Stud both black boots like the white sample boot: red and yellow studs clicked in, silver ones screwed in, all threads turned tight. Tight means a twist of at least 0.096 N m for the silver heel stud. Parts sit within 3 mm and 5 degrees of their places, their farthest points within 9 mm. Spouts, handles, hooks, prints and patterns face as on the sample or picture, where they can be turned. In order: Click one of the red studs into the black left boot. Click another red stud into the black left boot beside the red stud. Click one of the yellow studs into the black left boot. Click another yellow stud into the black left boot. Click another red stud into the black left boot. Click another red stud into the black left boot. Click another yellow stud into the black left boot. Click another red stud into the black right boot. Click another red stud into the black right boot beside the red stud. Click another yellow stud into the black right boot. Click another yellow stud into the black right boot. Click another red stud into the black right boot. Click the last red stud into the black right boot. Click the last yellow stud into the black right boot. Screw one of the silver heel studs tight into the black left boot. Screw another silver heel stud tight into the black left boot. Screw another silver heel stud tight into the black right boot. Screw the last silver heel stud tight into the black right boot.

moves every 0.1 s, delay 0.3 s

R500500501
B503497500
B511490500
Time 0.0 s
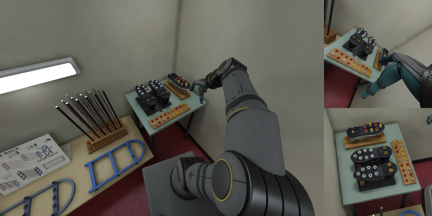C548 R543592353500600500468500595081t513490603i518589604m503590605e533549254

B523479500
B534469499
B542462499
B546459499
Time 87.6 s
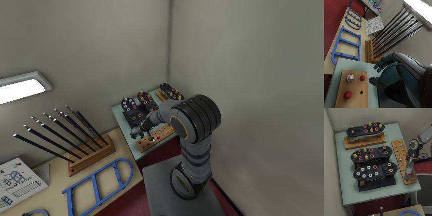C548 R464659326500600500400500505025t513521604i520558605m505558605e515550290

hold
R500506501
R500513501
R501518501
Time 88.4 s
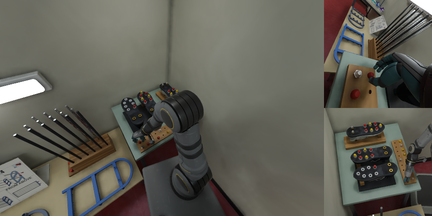C548 R464668326500600500400500503024t513521604i520558605m505558605e511554296

Rt500504500i500495500m500495500
Rt500504500i500494500m500495500
Rt500501500i500499500m500499500
Rt500505498i499497498m500498498
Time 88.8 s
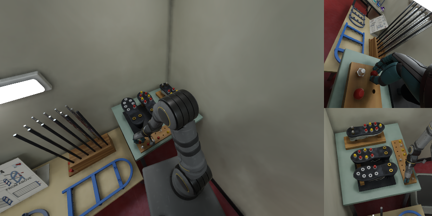C548 R464670326500600500400500503015t513526604i520553605m505553605e511554297

Rt501510496i499495497m500496497
Rt501512496i499494498m500494497
hold
R500500501
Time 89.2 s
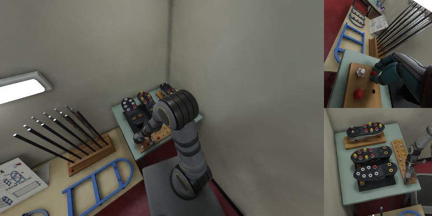C548 R464670326500600500400500503012t513527604i520551605m505551605e511554297

R500499501
R500490500
R500479501
R500462502500502500500
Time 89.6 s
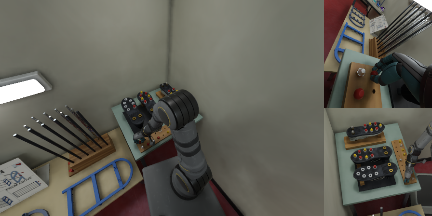C548 R464670326500600500400500503010t513528604i521550605m506551605e511554297

R499450505500505500500
R495441511500507500500
R492439518500507500500
R487442529500507500500
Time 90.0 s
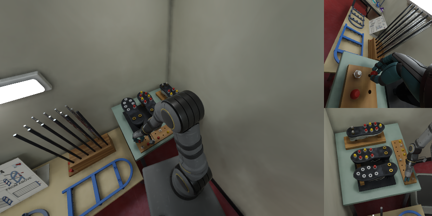C548 R464662326500600500400500504010t513528604i521550605m506551605e516550289

R483448537500508500500
R479458546499508500500
R476467552499508500500
R474477557500508500500
